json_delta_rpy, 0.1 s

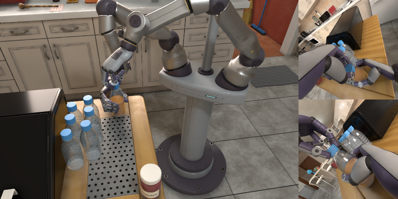R 499 -229 893, 32 94 -9, 95 -32 0, 34, tips 17 25 136, 25 78 137, 6 75 137, -14 80 133. L 492 -252 979, -1 -2 -100, -93 36 0, 23, tips 18 -31 137, 24 -71 138, 5 -70 137, -11 -28 71. Camera 1101 208 1491, -70 -35 -62, -44 90 -1

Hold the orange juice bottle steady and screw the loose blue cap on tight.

{"right": {"grip": 0.19}, "left": {"position": {"x": 0.2, "y": 0.0, "z": -1.0}, "rotation": {"roll": 0.0, "pitch": 0.0, "yaw": -3.6}, "grip": 0.08}}
